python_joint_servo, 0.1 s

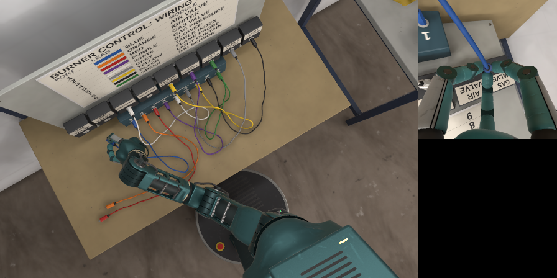R joints -37 20 102 -25 -103 -32, 544 280 190, 67 44 -60, 7 77 64, 8, tips 0 -14 152, 13 8 152, -6 4 149. Torso joints 756. Base. Camera 269 62 1281, 11 -6 -99, -51 -86 0
arm.servo_j([-0.639, 0.353, 1.783, -0.432, -1.796, -0.567])
arm.gripper.move(0.008)
arm.move_thumb(0.000, -0.014, 0.152)
arm.move_index(0.013, 0.008, 0.152)
arm.move_middle(-0.006, 0.004, 0.149)
torso.move(0.756)
base.move(0.000, 0.000, 0.000)

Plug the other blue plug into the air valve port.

arm.servo_j([-0.649, 0.411, 1.703, -0.475, -1.873, -0.359])
arm.gripper.move(0.000)
arm.move_thumb(0.000, -0.005, 0.148)
arm.move_index(0.002, 0.001, 0.146)
arm.move_middle(-0.001, 0.001, 0.146)
